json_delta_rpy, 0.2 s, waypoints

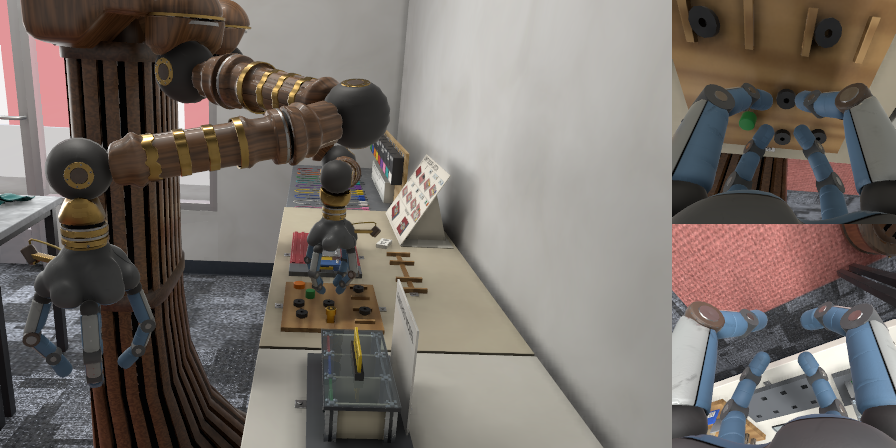R 48 -721 198, 0 0 -100, 94 34 0, 60, tips 0 -40 179, 40 0 179, 0 40 179, -40 0 179. L 408 -114 76, -1 1 -100, 79 -62 -1, 43, tips 0 31 179, 32 0 179, 0 -32 179, -32 0 178. Base. Camera 349 -1459 644, 5 96 -29, 100 -3 5

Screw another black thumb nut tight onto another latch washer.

{"right": {"position": {"x": 0.2, "y": 0.1, "z": 0.1}, "thumb": {"thumb_x": 0.0, "thumb_y": 0.4, "thumb_z": 0.3}, "index": {"index_x": 0.0, "index_y": 0.0, "index_z": 0.6}, "middle": {"middle_x": 0.0, "middle_y": 0.0, "middle_z": 0.6}, "ring": {"ring_x": 0.1, "ring_y": 0.0, "ring_z": 0.6}}, "left": {"position": {"x": 1.2, "y": -3.3, "z": -13.8}, "rotation": {"roll": -0.4, "pitch": 0.0, "yaw": 2.9}, "thumb": {"thumb_x": 0.0, "thumb_y": -0.5, "thumb_z": 0.0}, "index": {"index_x": -0.5, "index_y": -0.1, "index_z": 0.0}, "middle": {"middle_x": -0.2, "middle_y": 0.5, "middle_z": 0.0}, "ring": {"ring_x": -0.1, "ring_y": -0.1, "ring_z": 0.0}}, "base": {"forward": 0.0, "left": 0.1, "turn_left": 0.0}}
